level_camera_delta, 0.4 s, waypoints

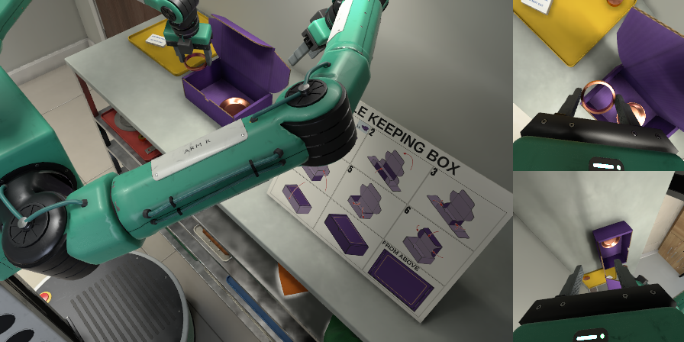R 112 586 811, -47 84 25, -72 -20 -67, 60. L -164 685 935, 5 95 29, 98 1 -17, 64. Base. Camera 802, 0 78 62, 100 0 0

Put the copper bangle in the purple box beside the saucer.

R500500500 L544533464496497500495 B500500500
